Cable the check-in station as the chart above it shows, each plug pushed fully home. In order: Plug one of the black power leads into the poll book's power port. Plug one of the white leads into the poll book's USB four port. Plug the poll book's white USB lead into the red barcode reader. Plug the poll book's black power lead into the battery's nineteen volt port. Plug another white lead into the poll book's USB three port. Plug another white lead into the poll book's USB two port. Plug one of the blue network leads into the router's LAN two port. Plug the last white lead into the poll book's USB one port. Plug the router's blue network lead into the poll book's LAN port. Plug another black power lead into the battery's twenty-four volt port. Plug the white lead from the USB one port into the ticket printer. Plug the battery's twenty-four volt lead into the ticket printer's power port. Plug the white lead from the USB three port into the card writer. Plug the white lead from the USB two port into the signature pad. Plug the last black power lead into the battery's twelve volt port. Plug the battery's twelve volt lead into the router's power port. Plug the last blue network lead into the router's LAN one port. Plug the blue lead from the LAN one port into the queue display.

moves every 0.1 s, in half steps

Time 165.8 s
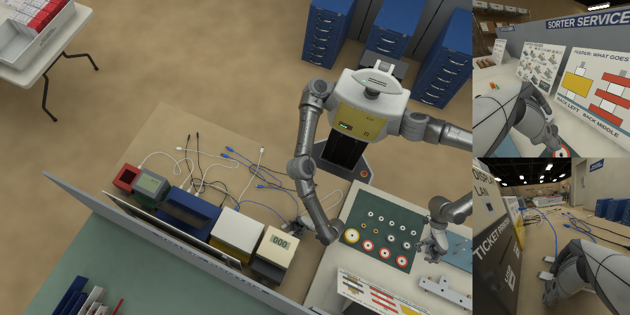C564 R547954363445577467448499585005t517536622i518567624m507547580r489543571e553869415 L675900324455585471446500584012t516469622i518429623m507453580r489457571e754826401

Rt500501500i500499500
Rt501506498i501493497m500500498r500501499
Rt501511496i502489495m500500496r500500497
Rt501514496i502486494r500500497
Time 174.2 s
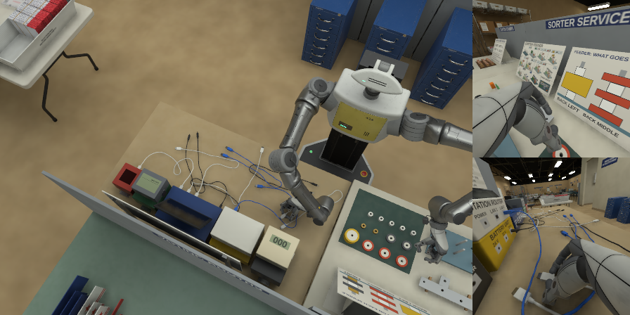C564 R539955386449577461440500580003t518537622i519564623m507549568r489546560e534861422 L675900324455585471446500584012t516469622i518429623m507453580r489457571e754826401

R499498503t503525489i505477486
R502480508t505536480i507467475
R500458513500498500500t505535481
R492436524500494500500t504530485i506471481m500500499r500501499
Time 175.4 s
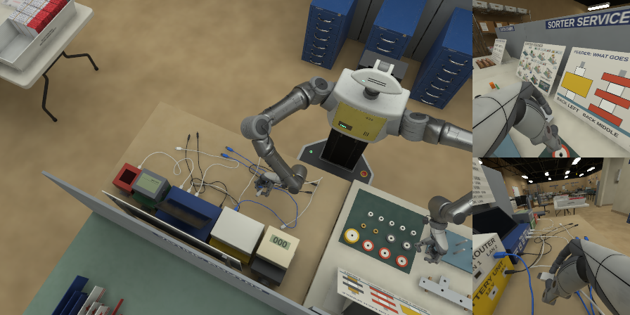C564 R506932411457577453427501568003t518538622i519564623m507549567r489547560e503833450 L675900324455585471447500584012t516469622i518429623m507453580r489457571e754826401

R380498563501488502500t505538478i508465472
R379502557500488500500t505537478e438492618
R374506548500488500500t505537478i509464472e441506624
R370510537500488500500t505535479e451518621
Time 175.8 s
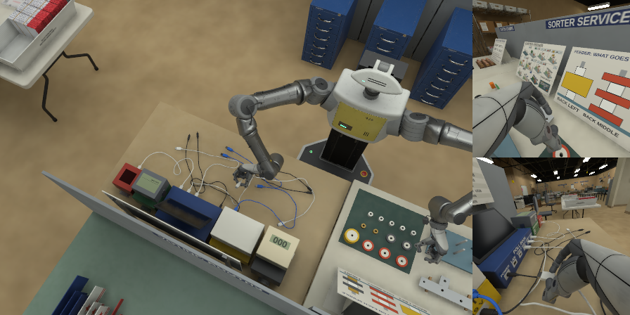C564 R480932422462577449421501561002t518539622i519566623m507549567r489547560e490830475 L675900324455585471447500584012t516469622i518429623m507453580r489457571e754826401

R369514521501488502500t505535479e464524598
R372524502499488503500t505535479e479524559
R380532482498488501500t505535479e490524519
R400540464498488501500t505535479e495532487
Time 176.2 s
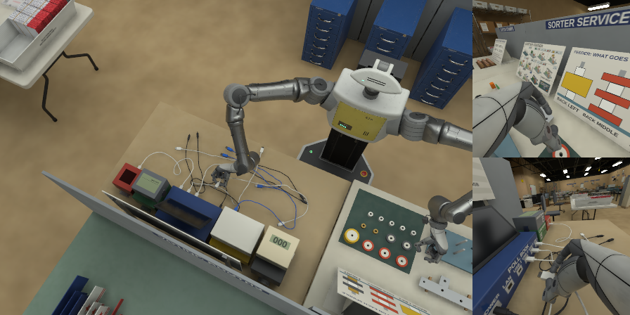C564 R453938423466577446415500553002t518539622i518566623m507549567r489547560e485835489 L675900324455585471446500584012t516469622i518429623m507453580r489457571e754826401

R422542455498490501500t505535479
R443540456500494500500t505535479
R462534461500496500500t505535479
R482518475t505535479
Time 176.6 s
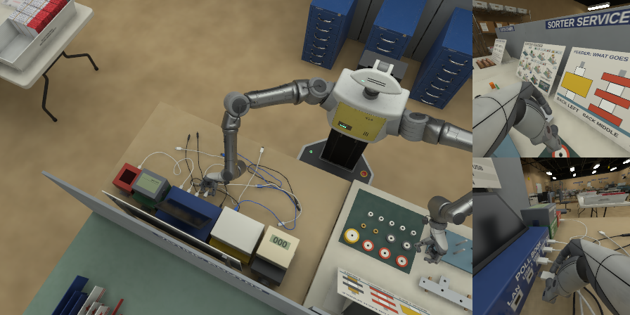C564 R440947414469577444413501549002t518539622i518566623m507549567r489547560e485842482 L675900324455585471446500584012t516469622i518429623m507453580r489457571e754826401

Rt505535479
Rt504534480i508464474
Rt503529484i507468478m500501499r500500499
Rt503524488i506472483m500501498r500501498
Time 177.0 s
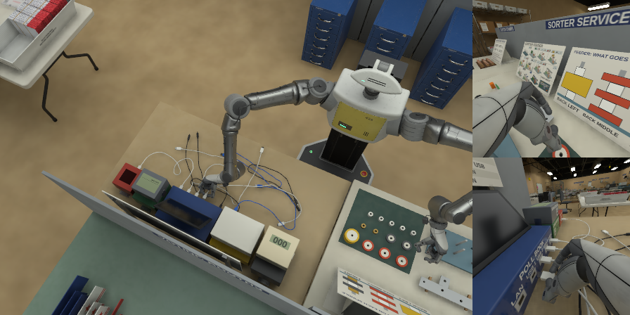C564 R439947413469577444413500549002t518539622i519566623m507549567r489547559e485843481 L675900324455585471446500584012t516469622i518429623m507453580r489457571e754826401

Rt502519491i504476487
Rt501516493i503480490r500501500
R500498500t501517493m500500501r500500501
Rt502517493i499481490
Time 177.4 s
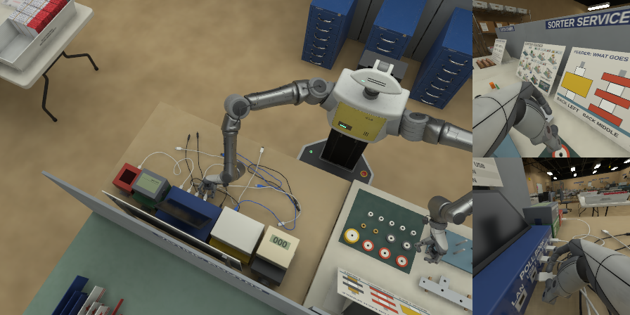C564 R439947412469577444413500549002t518538622i530562623m507550565r489548559e485843481 L675900324455585471446500584012t516469622i518429623m507453580r489457571e754826401

Rt502518492m500499502r500499501
hold
hold
hold
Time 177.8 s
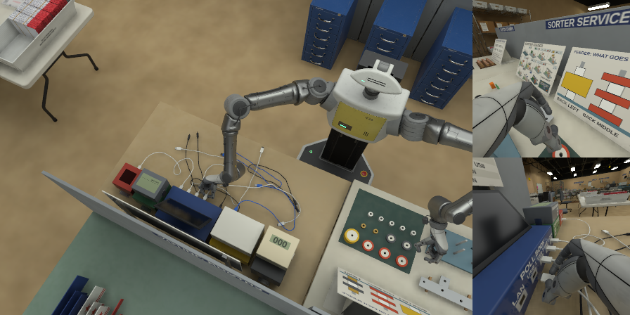C564 R439947412469577444413500549003t517537623i519564624m507549567r489547560e485843481 L675900324455585471446500584012t516469622i518429623m507453580r489457571e754826401

hold
R500496504485498485500
R498492505474496473500
R497492504480498479500t504520490i504480488
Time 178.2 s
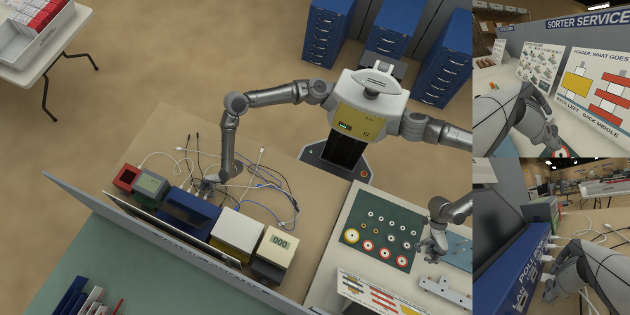C564 R439947412477574437413513547003t517537623i519564624m507549567r489547560e484843487 L675900323455585472447500585012t516469622i518429623m507453580r489457571e754826401

R497494499t504524488i505477485
R499496494499498498500t504524488
Rt504519492i504482490
R500498500
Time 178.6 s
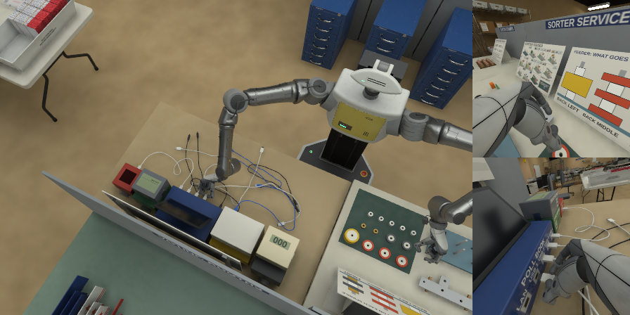C564 R439946411480573434413518546003t518538622i519564624m507549567r489547560e483842488 L675900324455585471446500584012t516469622i518429623m507453580r489457571e754826401

Rt503518492
hold
hold
R500498500501502497500
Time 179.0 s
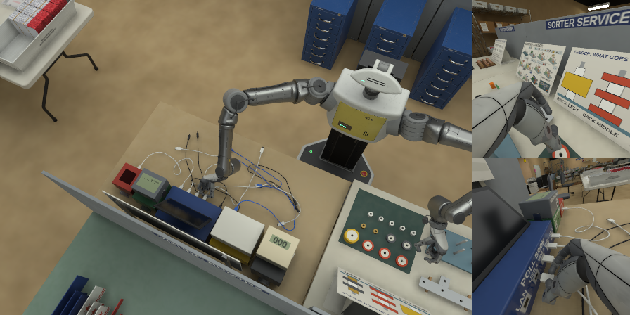C564 R439946411480573434413518546002t518538622i520564624m507549567r489547560e483842488 L675900324455585471446500584012t516469622i518429623m507453580r489457571e754826401

R500496500502502495500
R500496500
R500498500
R499498498
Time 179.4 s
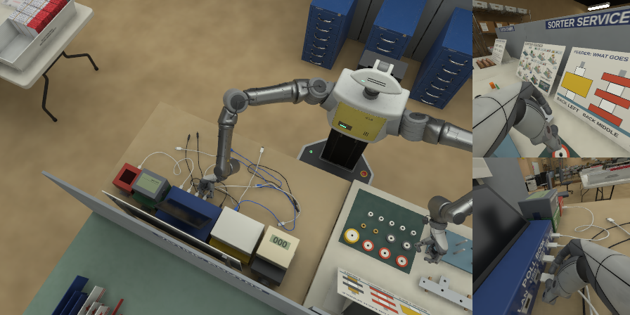C564 R439946411481574435414520547002t518538622i520564624m507549567r489547560e484842488 L675900324455585471446500584012t516469622i518429623m507453580r489457571e754826401

R499498498
R498498496
R498498496
Rt504520491i502480489
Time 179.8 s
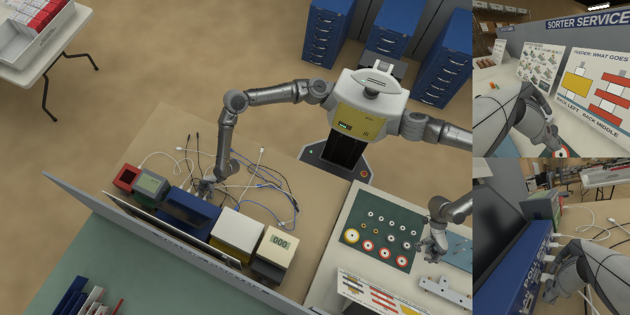C564 R438946410481574435414519547002t518538622i520564624m507549567r489547560e484842487 L675900324455585471446500584012t516469622i518429623m507453580r489457571e754826401

R499498498t505524488i503477485
Rt505528485i504474482
Rt506531483i505471479
Rt507535480i507468476
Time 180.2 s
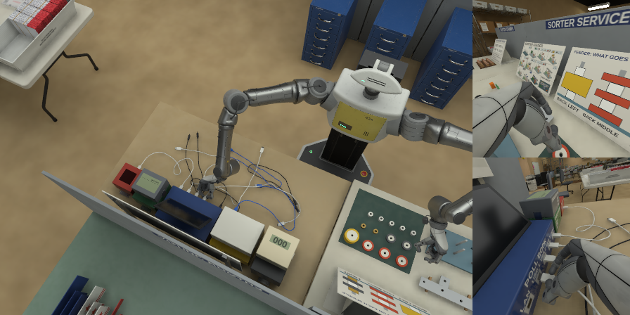C564 R438946410482574435414520547003t517537622i519564624m507549567r489547560e484842487 L675900324455585471446500584012t516469622i518429623m507453580r489457571e754826401

Rt507538476i508466472
Rt508538476
Rt508538476
Rt507538477
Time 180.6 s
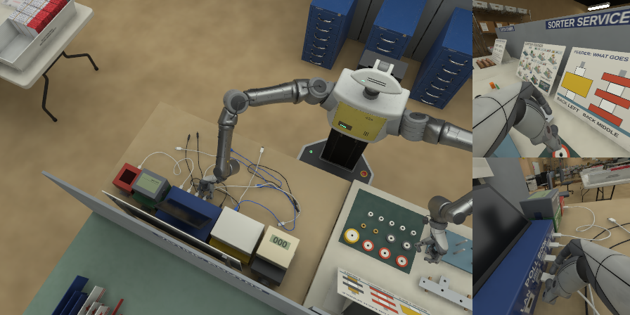C564 R438946410482574435414520547002t518538622i519565624m507549567r489547560e484842487 L675900324455585471446500584012t516469622i518429623m507453580r489457571e754826401

hold
R495498498
R494498497
R493498490
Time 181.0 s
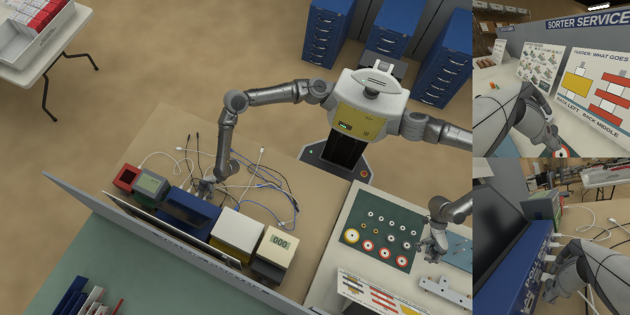C564 R438946410482574435414519547002t518538623i519565624m507549567r489547560e484842487 L675900324455585471446500584012t516469622i518429623m507453580r489457571e754826401

R490498485500502500500
R488498481e506502477
R488498481
R489500483t505537476
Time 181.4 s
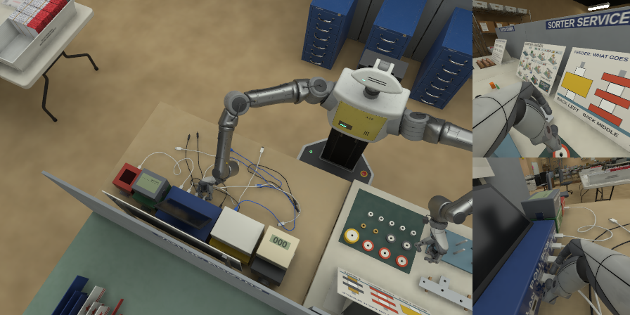C564 R437946408481574436414519548002t518538623i519565623m507549567r489547560e484843484 L675900324455585471447500584012t516469622i518429623m507453580r489457571e753826401

Rt505537476
Rt505537477
Rt505537477
R494500492t503528486i506473484
R499500498t501509497i502491497
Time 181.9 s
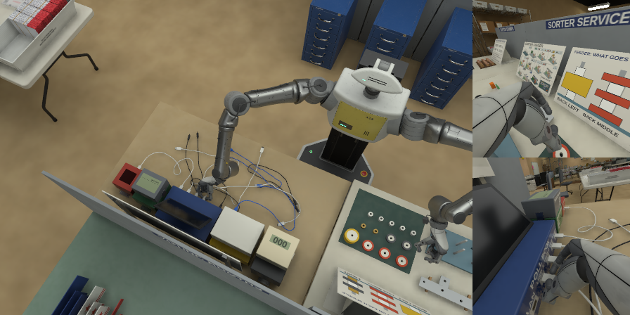C564 R437946408481574436414519548002t518538623i519565623m507549567r489547560e484843484 L675900324455585471446500584012t516469622i518429623m507453580r489457571e753826401

R502500504t500499500i500501500
R504500503
R504500503t500498500
Ri500502500
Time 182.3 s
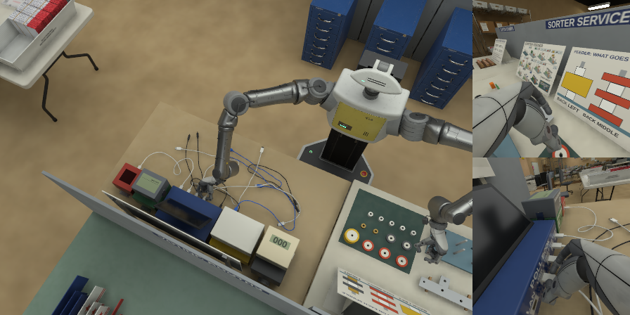C564 R437946408481574436414519547004t517537622i519566623m507549567r489547560e484842485 L675900324455585471446500584012t516469622i518429623m507453580r489457571e754826401

R504494507t499496500i499504500
R510472519t499493500i499508500m500499504r500498504
R519448535500502500500i498508501m500499506r500499505
R527438551501508502500i499503501m500500506r500499507
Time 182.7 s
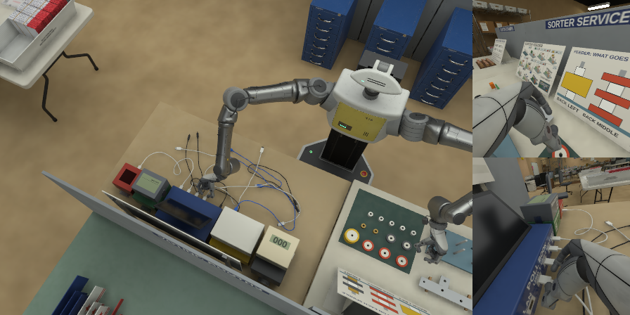C564 R439941412481574436414519548013t516531623i518573623m507547571r489545563e484838491 L675900324455585471446500584012t516469622i518429623m507453580r489457571e754826401

R540438558502518504500i500499501m499500507r500499506e504454543
R562432549504534503500i500497500m499500506r500499505
R586428534505546504500m500499505r500499503
R609444515507550505500m500500502r500499502
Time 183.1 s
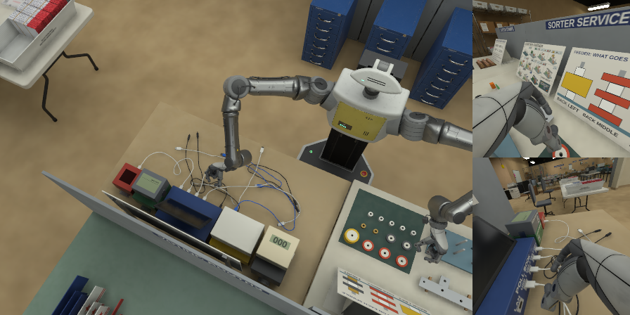C564 R451926423465574443427516566014t516530623i518572624m507547579r489544570e485829496 L675900324455585471446500584012t516469622i518429623m507453580r489457571e754826401

R625466502509552504500m500500502e524486399
R634486497509554504500m500500501e531500375
R634502497509554504500e538516367
R632524498510554502500
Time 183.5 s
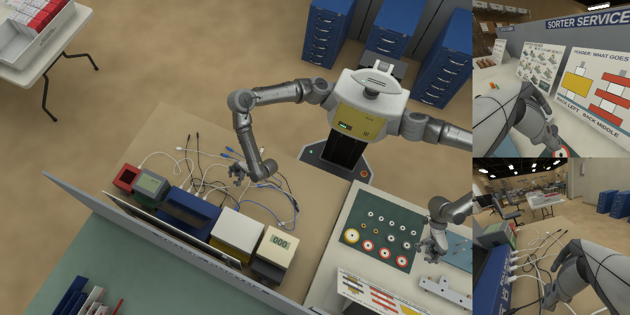C564 R478922424445575464456510589014t516529623i518572624m507547580r489543571e491828474 L675900324455585471446500584012t516469622i518429623m507453580r489457571e754826401

R624544500510554502500
R611564505510552502500
R598578510509550500500
R584576514508546498500
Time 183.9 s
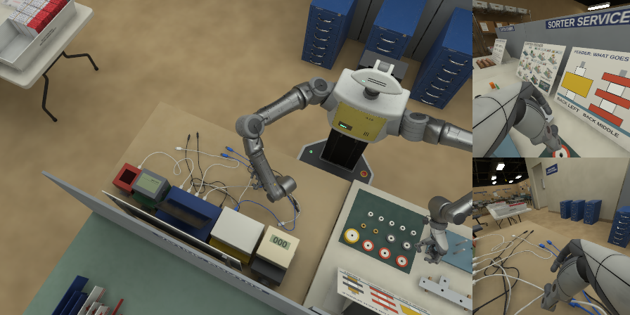C564 R501934425435576493493503600014t516529623i518572624m507547580r489543571e499843452 L675900323455585471446500584012t516469622i518429623m507453580r489457571e754826401

R574566515505538497500
R562554515503524496500
R547542516501512497500
R526522511
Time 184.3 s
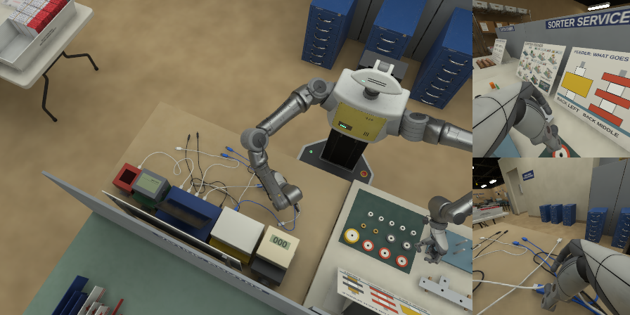C564 R515946429436576508512500599014t516529623i518572624m507547580r489543571e504856445 L675900324455585471446500584012t516469622i518429623m507453580r489457571e754826401

hold
hold
hold
hold
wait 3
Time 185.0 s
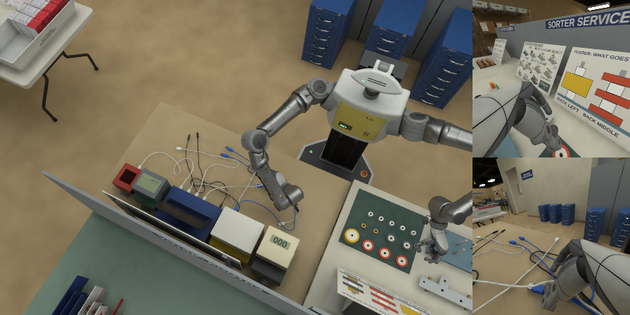C564 R516947429436577508513500599014t516529623i518572624m507547580r489543571e504857445 L675900324455585471446500584012t516469622i518429623m507453580r489457571e754826401

R477502492
R460504480
R463514486
R478522498
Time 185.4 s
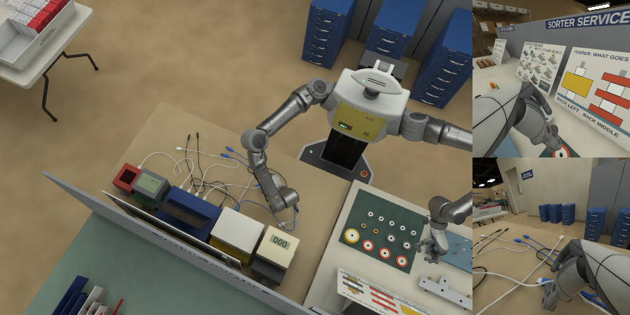C564 R510949426437577508513500599014t516529623i518572624m507547580r489543571e503858445 L675900324455585471446500584012t516469622i518429623m507453580r489457571e754826401

R490524503
R497520504
R499512503
R500504500500498500500
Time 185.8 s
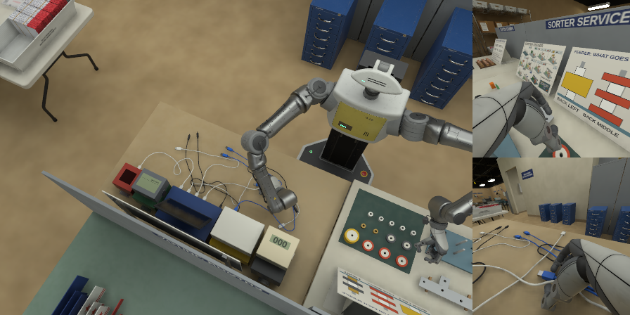C564 R509953426436577508513500599014t516529623i518572624m507547580r489543571e504861445 L675900324455585471446500584012t516469622i518429623m507453580r489457571e754826401

R499502498500496500500
R499502498500496500500
R499504498
R498508501
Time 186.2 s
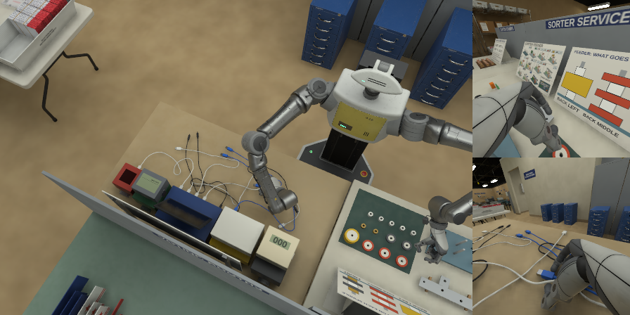C564 R509954425436577507511500599014t516529623i518572624m507547580r489543571e504861444 L675900324455585471446500584012t516469622i518429623m507453580r489457571e754826401

R499506503
hold
hold
Rt500502500i500498500
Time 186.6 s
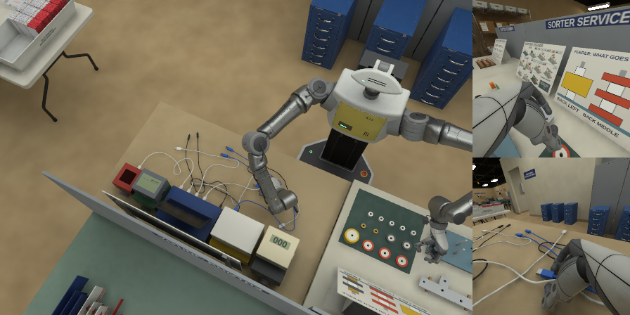C564 R509954425436577507511500599013t516530622i518572624m507547580r489543571e504862444 L675900324455585471446500584012t516469622i518429623m507453580r489457571e754826401

R499504503t501505500i501495500
Ri501495500
Rt501504500i501495500
Rt500504500i500495500
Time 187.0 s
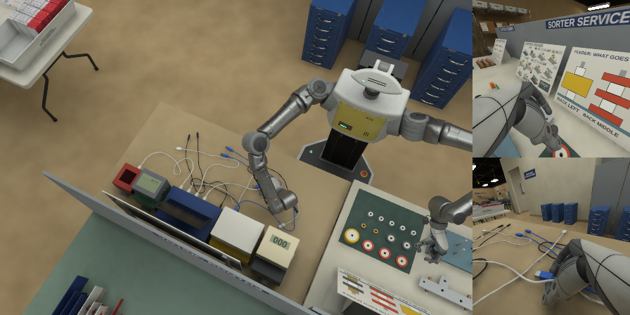C564 R509955425436577507510500599006t517535622i519566624m507547580r489543571e504862444 L675900324455585471446500584012t516469622i518429623m507453580r489457571e754826401

Rt501504500i500495500
Rt500504500i500495500
Rt500503499i500496498
R499500503t501510497i502489495m500500498r500501498
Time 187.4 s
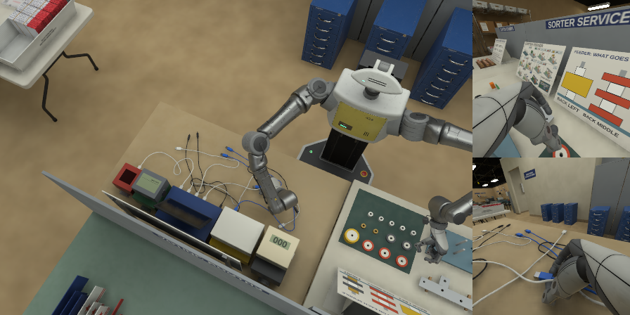C564 R509955425436577507510500599003t517536622i519564624m507547580r489543571e504862444 L675900324455585471446500584012t516469622i518429623m507453580r489457571e754826401

R497484504498498501500t503523490i505477486m500500496r500500497
R495464507498494501500t505535481i508468476r500500497
R485442510500480500500t505537479i508467474m500500497r500500497
R468430512500466500500t504532484i507470479m500500497r500500497
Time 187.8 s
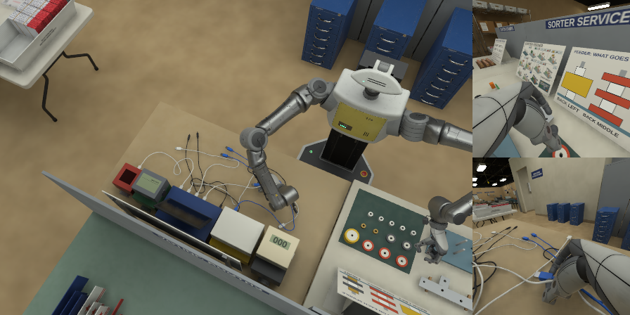C564 R506946426436577500500500600001t518538622i519563624m507547575r489543567e502856446 L675900324455585471446500584012t516469622i518429623m507453580r489457571e754826401

R439430512501456502500t503527487i506474483m500500497r500501497e480416535
R412438508501450502500t503525488i505476485m500500497r500501497e473418552
R392452505500446500500t503529486i506473482m500500497r500501497e467430570
R383468501500444500500t504532483i507470479m500500497r500501497
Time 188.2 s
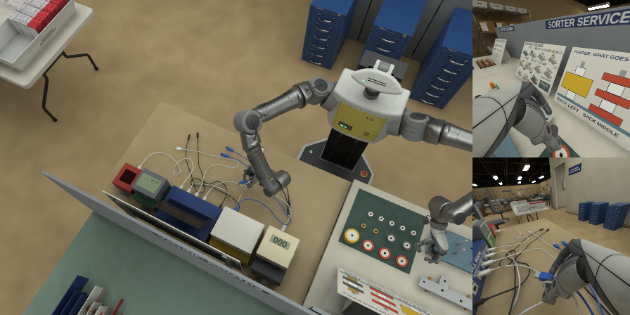C564 R487934426441577476463501593001t518538622i519563624m507547571r489545563e496838458 L675900324455585471447500584012t516469622i518429623m507453580r489457571e754826401

R379486494501444502500t505536480i508467475m500500497
R379500485501444502500t506539477i509465471m500501497r500501498
R386520472498444501500t506538477r500501499e470504568
R399536463498444501500t505538477m500502499r500501499e472526558
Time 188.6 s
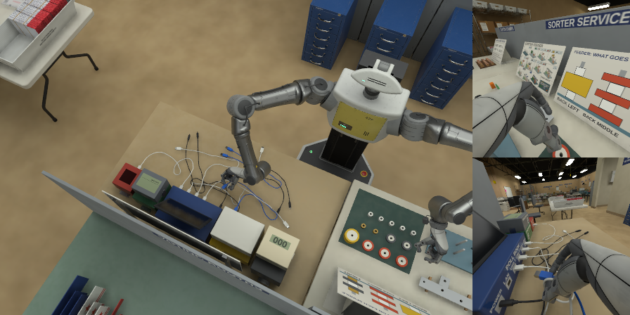C564 R463936420456577454429500570000t518540622i519565623m507548568r489546560e489834474 L675900324455585471446500584012t516469622i518429623m507453580r489457571e754826401

R418544460499450503500t505537477
R438544460499458503500t505537477
R457540462498474501500t505536477
R470534468498486501500t505536477
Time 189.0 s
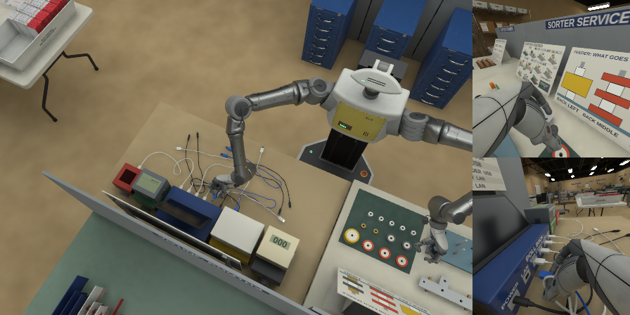C564 R452946410468577445413500550001t518540622i519565623m507549568r489546560e487840478 L675900324455585471446500584012t516469622i518429623m507453580r489457571e754826401

R484520482t505536477
Rt505536477
Rt505534478i509463473
Rt504530483i508467478m500500498r500501499
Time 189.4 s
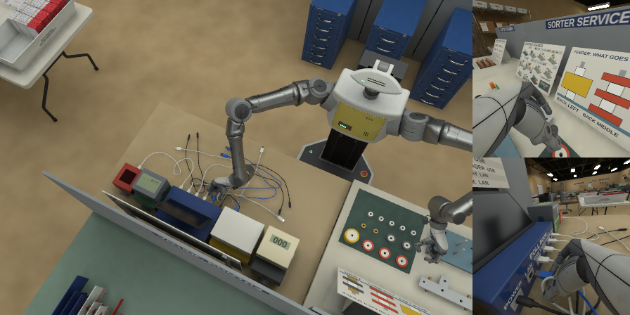C564 R450947409468576444413500548001t518540622i519565623m507549568r489546560e487843476 L675900324455585471446500584012t516469622i518429623m507453580r489457571e754826401

Rt503525487i506471483m500501497r500501498
R499500498499500498500t502520490i505475487r500501498
R500500496498496496500t501517492i504479490m500500499
R500498496497496495500t502518491i504479489m500499501r500500501
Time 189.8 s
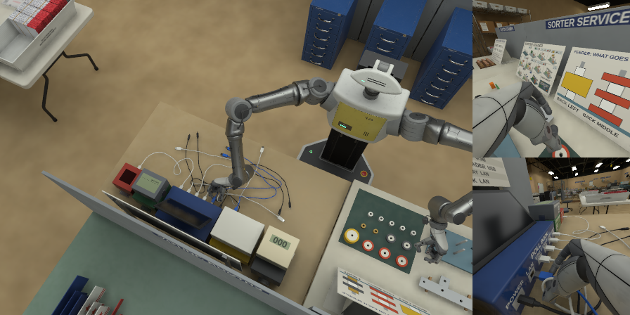C564 R450948408471577443412501547002t518539622i519564624m507550565r489547558e487843476 L675900324455585471446500584012t516469622i518429623m507453580r489457571e754826401

R500498496t502519492m500499502
Rt502519492
Rt502519492
Rt502519492
Rt502519492
Rt502519492
R499498503t502519492r500499501
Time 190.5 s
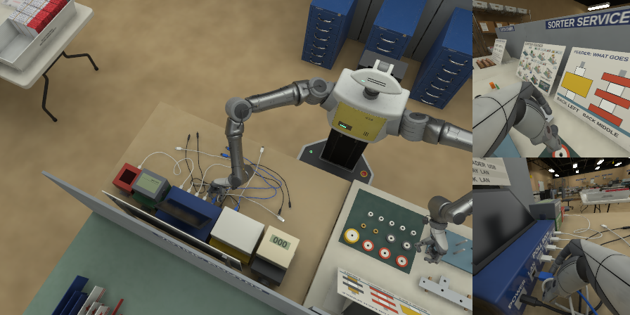C564 R450948407472577442412503547001t518538622i519563624m507549567r489547559e487843477 L675900324455585471446500584012t516469622i518429623m507453580r489457571e754826401

R497496504t502519492
R496496502t502519492m500500501
Rt502519492
R499498498t502519492
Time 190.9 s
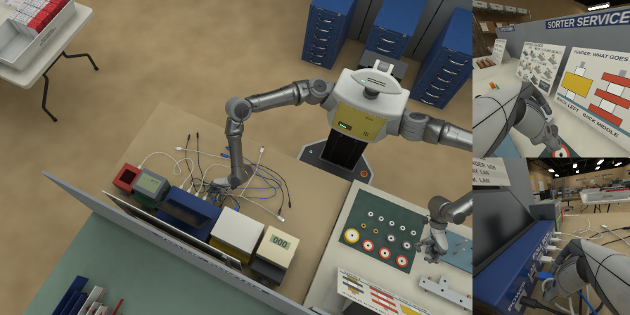C564 R450947407472577442412503547001t518538622i519563624m507549568r489546560e487842477 L675900324455585471446500584012t516469622i518429623m507453580r489457571e754826401

R499498498t502519492
R498498496t502519492
R498500496t502519492
R498500496t502519492
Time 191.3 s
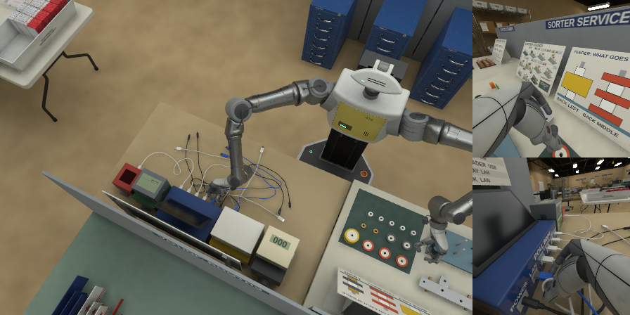C564 R449947406472577442412503547001t518538622i519563624m507549568r489546560e487843476 L675900324455585471446500584012t516469622i518429623m507453580r489457571e754826401

Rt502521491i504478488
Rt503525488i505475485
R497498499t504529485i506472481
Rt504532483i507469478
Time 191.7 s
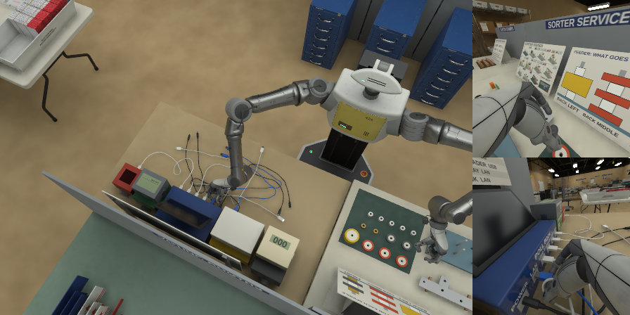C564 R449947406472577442412503547001t518538622i519563624m507549568r489546560e487843476 L675900324455585471446500584012t516469622i518429623m507453580r489457571e754826401

Rt505537478i508465473
R500498500t506539476i509464470
R499498498t506538476
R498498496t506538476
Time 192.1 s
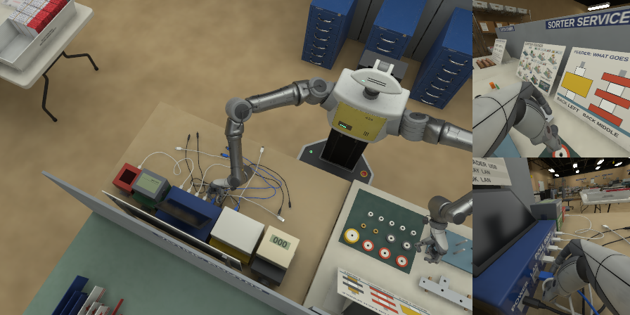C564 R449947406472577442412503547001t518539622i519564623m507549568r489546560e487843476 L675900324455585471446500584012t516469622i518429623m507453580r489457571e754826401

R495498494t505538477
R492498489t505537477
R489498483t505537477i509463471
R487498480t505537477
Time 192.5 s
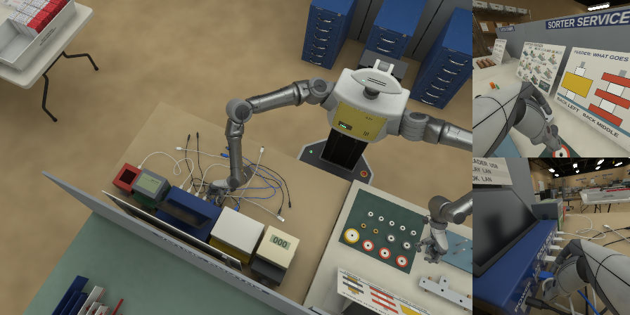C564 R448947405472577442412503547001t518540622i519565623m507549568r489546560e487843475 L675900324455585471446500584012t516469622i518429623m507453580r489457571e754826401

R487498480t505537477
Rt505537477
Rt505537477
Rt505537477
Rt505537477
R494498492t505535480i509465475
